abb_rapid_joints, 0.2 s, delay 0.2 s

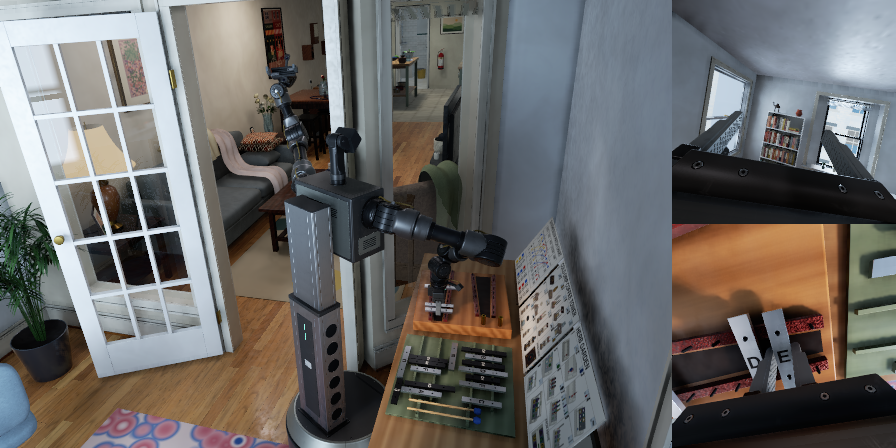R joints 67 60 -111 134 -66 -38 33, 284 -348 68, 1 0 -100, -81 -58 -1, 21. L joints 126 50 -5 54 -58 81 140, 175 491 1028, -63 -71 33, -75 66 -3, 110. Torso joints 803. Base. Camera -1086 -1409 1241, 57 71 -40, 76 -64 -6
T_ROB_R: MoveAbsJ [66.8,60.0,-111.0,134.3,-65.7,-37.6,32.8], vmax, fine, tool0;
T_ROB_R: g_MoveTo 20.8;
T_ROB_L: MoveAbsJ [125.5,50.5,-5.2,54.5,-58.1,80.7,140.2], vmax, fine, tool0;
T_ROB_L: g_MoveTo 110.0;
Set_torso [803.4];
Set_base [0.0,0.0,0.0];

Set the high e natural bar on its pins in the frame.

T_ROB_R: MoveAbsJ [66.7,59.9,-110.9,134.2,-65.6,-37.5,32.8], vmax, fine, tool0;
T_ROB_R: g_MoveTo 30.9;
T_ROB_L: MoveAbsJ [125.6,50.4,-5.2,54.5,-58.2,80.7,140.2], vmax, fine, tool0;
Set_base [0.1,0.0,0.0];
